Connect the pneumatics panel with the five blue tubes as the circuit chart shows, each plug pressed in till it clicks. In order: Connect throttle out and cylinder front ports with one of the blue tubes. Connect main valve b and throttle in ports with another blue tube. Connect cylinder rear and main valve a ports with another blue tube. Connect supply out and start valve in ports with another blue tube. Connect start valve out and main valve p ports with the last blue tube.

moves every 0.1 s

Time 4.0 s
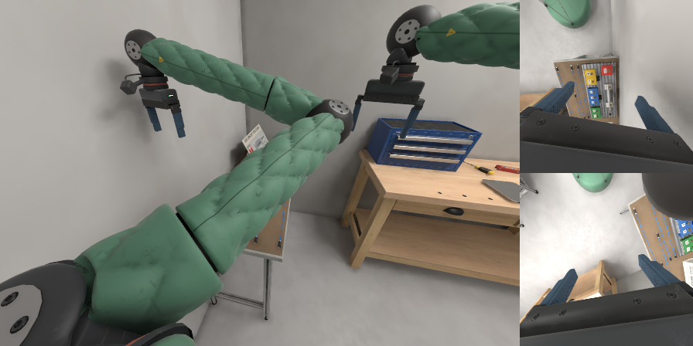C532 R580547366500600500413500549110e656509267 L425552383500600500413500549110e539537354

R499474499e498483506 L499473499e502483499
R500477499e499484505 L499477499e503485499
R500478499e499485505 L500479499e503486499
R499479499e499485506 L500480499e503487499
R499479498e499484506 L499479499e503487500
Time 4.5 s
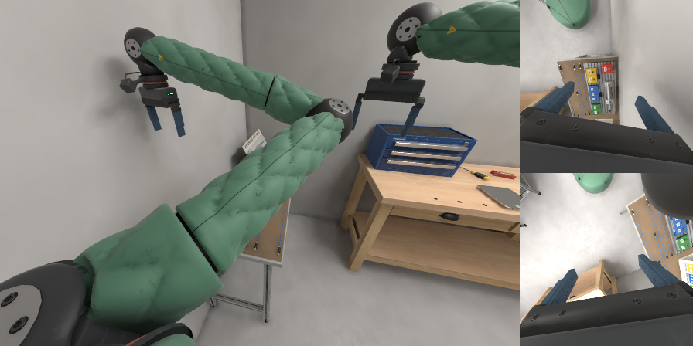C532 R580546366500600500413500549110e656508267 L425552383500600500413500549110e539535354

R499477498e499483505 L499477499e502485500
R499477499e499484505 L499477498e503485499
R499479499e499485506 L499479498e503486499
R499477498e499483506 L499477499e503485499
R499476498e499482506 L499476499e503484499
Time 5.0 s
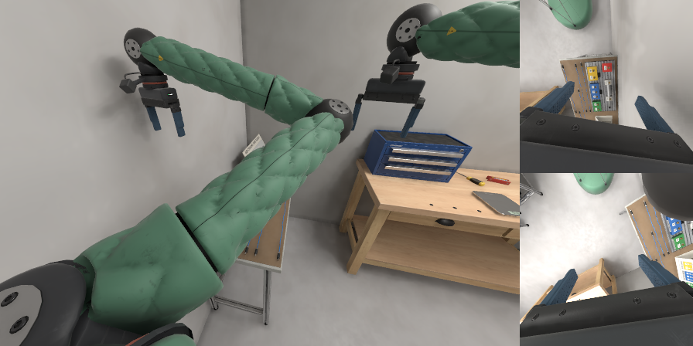C532 R580546366500600500413500549110e656509267 L425552383500600500413500549110e539537354

R499475499e498482506 L499475499e503483499
R499477499e498484506 L499478499e503486499
R499479499e499485506 L499479499e503487499
R499478499e499484506 L499478498e503486499
R499476498e499483506 L499477498e503485499
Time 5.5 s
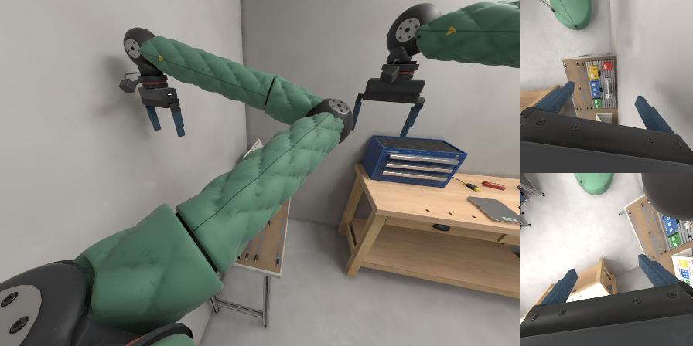C532 R580546366500600500413500549110e656509267 L425552383500600500413500549110e539537354

R499477498e499483505 L499477498e503485499
R499479498e499485506 L499479499e503486499
R499483499e500486506 L499483499e504489499
R500489499e499492506 L499489499e504495499
hold
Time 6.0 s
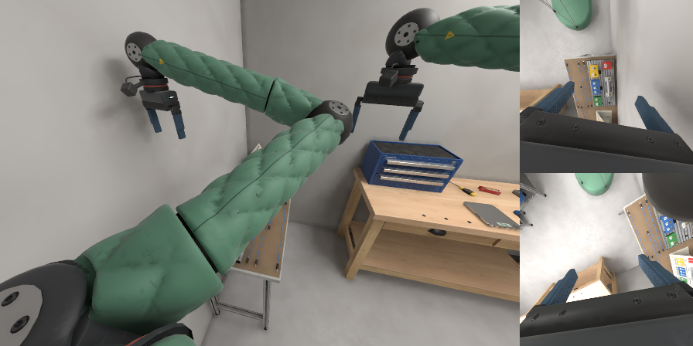C532 R580548366500600500413500549110e657508267 L425554383500600500413500549110e539536354

hold
hold
hold
hold
R501501494501501503460 L498499499501499501460
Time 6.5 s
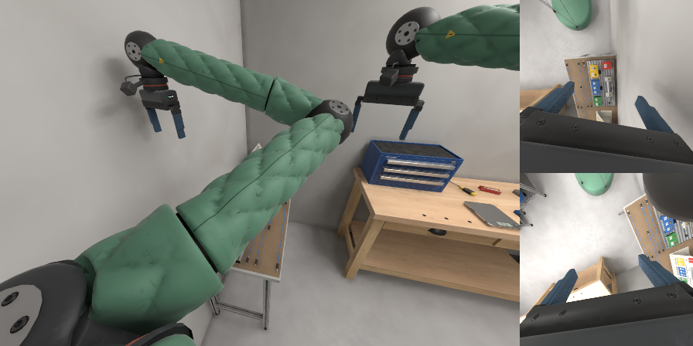C532 R580548366499600500413500549110e656508267 L425553383500600500413500549110e539536353

R502505490501502507460 L497500502502497502460
R501510487501504513460 L497501505503494504460
R496514485500507520460 L497503509505492506460
R490516482499511528460 L497505513507490508460
R484513481497514534460e529551478 L497506516509488510461
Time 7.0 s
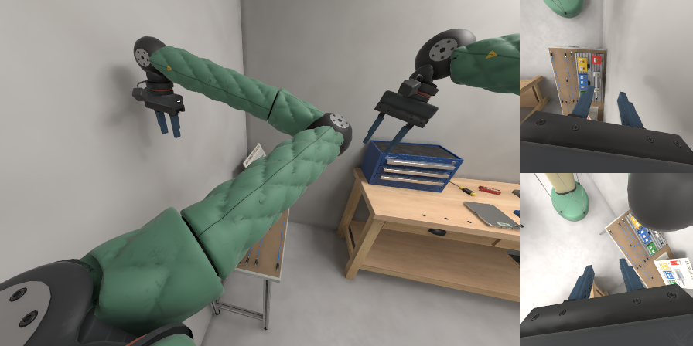C532 R577555359464593502427470561036e668523258 L424556389488599508408486535032e541544354

R481506482494516536478e526551477 L498506518511488510500
R479498484492518537500e522552478 L499506518511490510500
R479491487489519538500e518552480 L500506519511491510500
R483484491486519537500e515549481 L502506519512492509500e510552492
R488480496483519538500e512547483 L505507520512494509500e505562493
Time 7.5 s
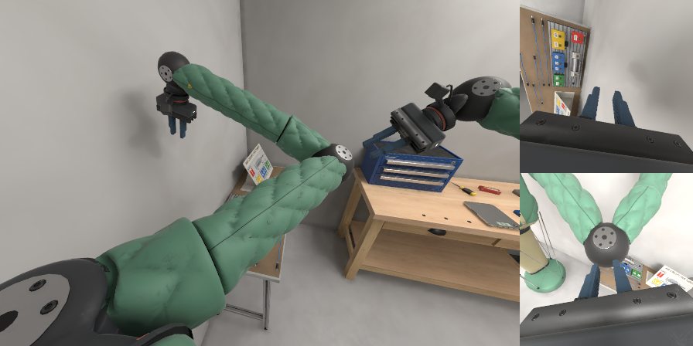C532 R568552352415552509481453586024e680547244 L424560400467591524408463513025e545563351

R493478500481518538500e509546483 L508509521512495508500e501567492
R501477505480518537500e507544484 L512510520512496507500e499569489
R507478509478518536500e505543485 L514511519511498507500e494573488
R513479512476517537500e503543486 L518513518511499506500e489575486
R518483515475516536500e501542488 L520514517511500504500e487571484
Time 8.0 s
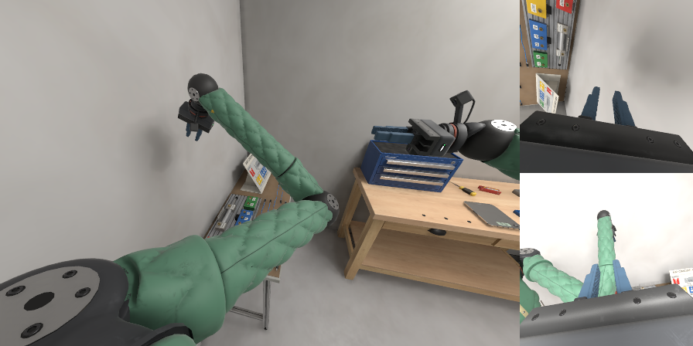C532 R572542357405497531531498595024e684567232 L433566411454579540413450499025e542600346

R523489519474515536500e499543489 L523516516511502503500e484569481
R529494522473516537500 L526520515510503503500e480570478
R533502524472515536500 L530523514509504502500e475571476
R535510524472514536500 L532525512509505501500e468570475
R536519524472514536500 L535529510508507500500e467566472
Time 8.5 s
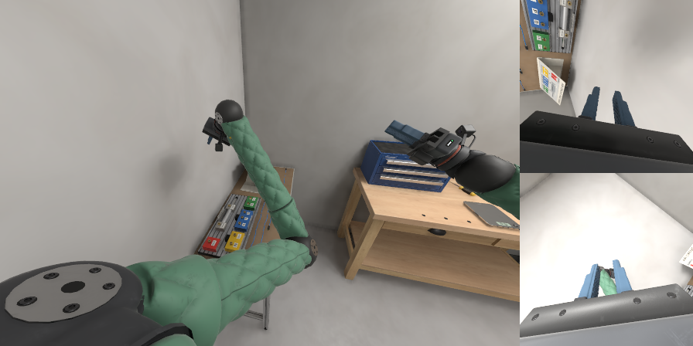C532 R588542368428468562534561572024e683588225 L448577418453569555416446495025e530636336

R537529524471514536500 L537533507506508499500e470559468
R534535520473512534500 L537534504505507498500e480546466
R533541516474512533500 L537536501504507497500e479543465
R531548513474513532500e474562498 L540539497503509496500e472543465
R528556510473514533500e472558497 L542543493502509495500e458546466
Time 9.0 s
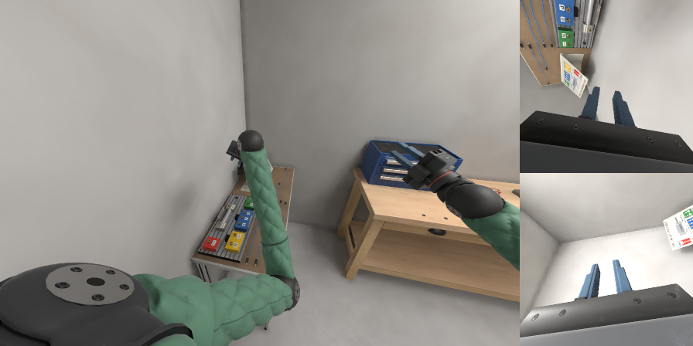C532 R609566379470478593489597519024e674620221 L473599420465565567413450504025e515664317

R524564504472515534500 L543548488500509495500e452546465
R521571499471516534500 L543553484499510494500e458540461
R516576492471516533500 L545556478497510492500e459536459
R511578485471516532500 L545557472496510492500e456531460
R505581478471517530500 L544560465494510492500e458527458
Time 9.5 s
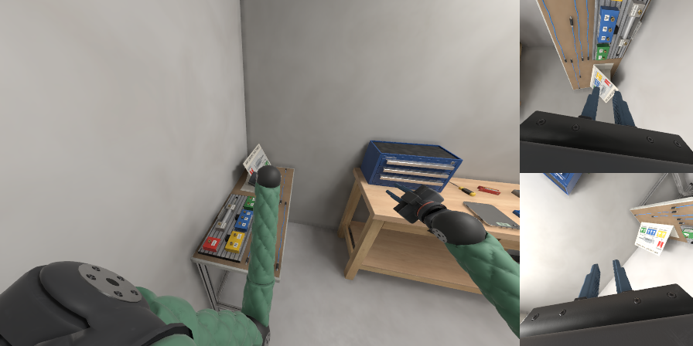C532 R619602376497518598438577484024e659647216 L497626411483570569410460519025e491686295

R498579471471518528500 L542561460492509491500e463523457
R492579463470518527500 L540562453490509490500e467519453
R487579456469519526500 L539564446489509490500e470515448
R482572449470519524500e483518487 L536562439487507490500e473511447
R478567444470518522500e484516486 L533560434485506490500e473508447
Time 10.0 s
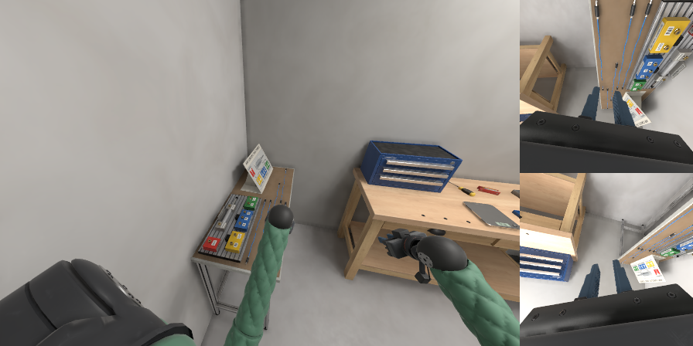C532 R615647353505572570404522484024e647661207 L522664381508584554409483539025e473696266

R478555447472516517500 L527551437486506491500e475505455
R478543453476513513500 L521542445488505493500e476503465
R483528466482509509500 L513529460491503495500e485501476
R489516479489506505500 L507517476494502497500e496499484
R493508489494503503500 L503508488496501498500
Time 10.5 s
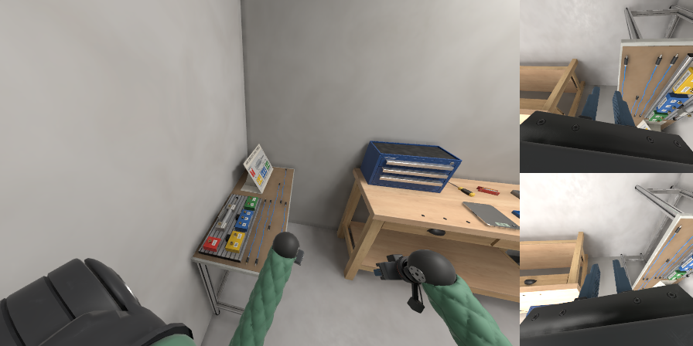C532 R607665334500591542400501499024e642667202 L531681359519590538411500546025e462697247

hold
L499499500500500500500
L498498500
hold
hold
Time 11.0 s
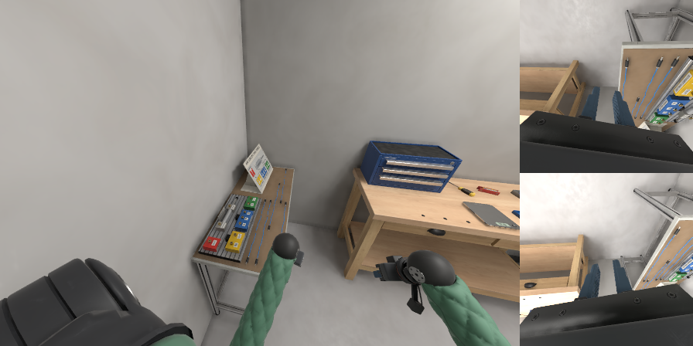C532 R607666333500591541400500499024e641667202 L531682358520590538411500546025e462697246

R498498499
R497497499 L498498500
L497497500
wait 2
L499499499
hold
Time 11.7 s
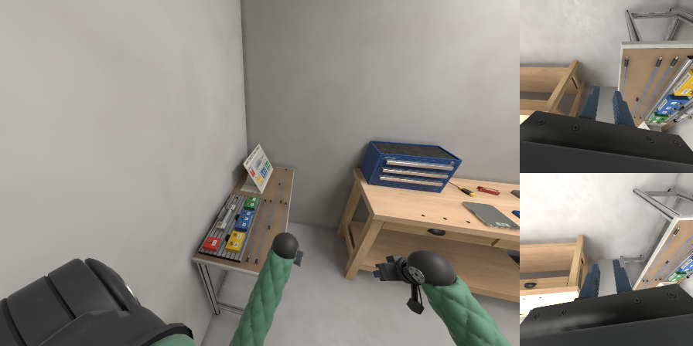C532 R607665333500591541400500499024e641667202 L531681358520590538411500546025e462697246

Le494501510
Le485503518
Le487502517
hold
hold
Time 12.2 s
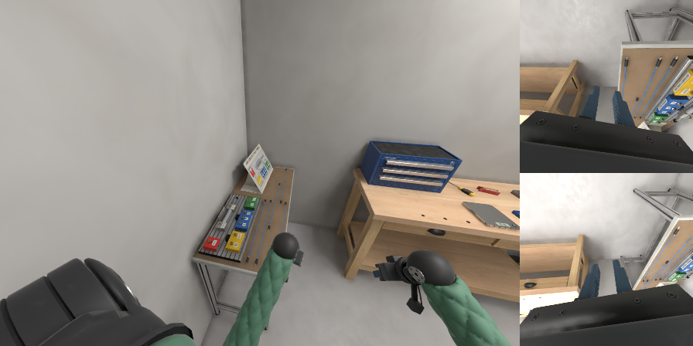C532 R607665333500591541400500499024e641667202 L531681358519590538411500546025e457698250

hold
R499498499
B501498502
B503495505
B506492509
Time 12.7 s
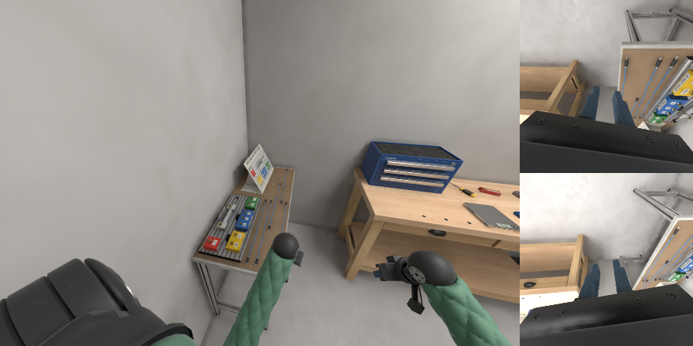C532 R607665333500591541400500499024e642667202 L531681358520590538411500546025e458698250

B509488512
B511484516
B513481520
B515478523
B518474527
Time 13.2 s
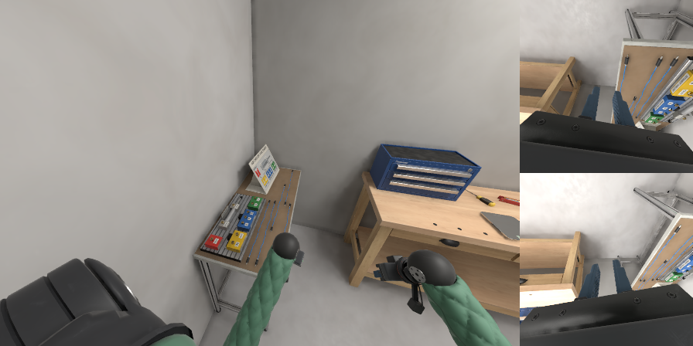C532 R607665333500591541400500499024e643667203 L531681358520590538411500546025e459698250

B521471530
B523468533
B525465537
B527463540
B529461542
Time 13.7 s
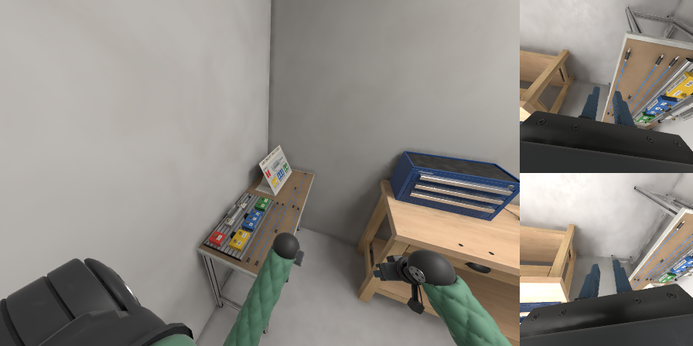C532 R607665334500591541400500499024e644667205 L531681358520590538411500546025e459698250

B531457545
B532455547
B534454549
B536452551
B537449553
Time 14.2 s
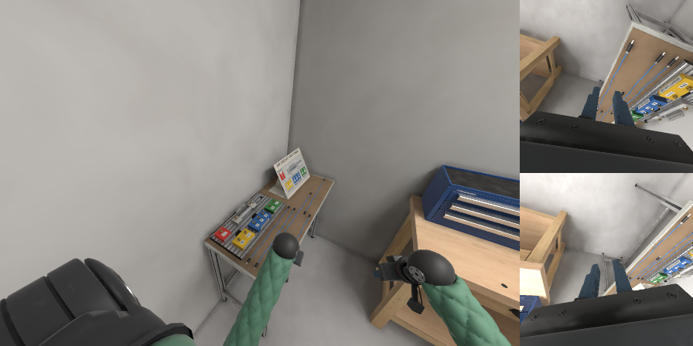C532 R607665334500591541400500499024e645667206 L531681358520590538411500546025e460698251

B538448555
B539448556
B541446558
B541444559
B541444559
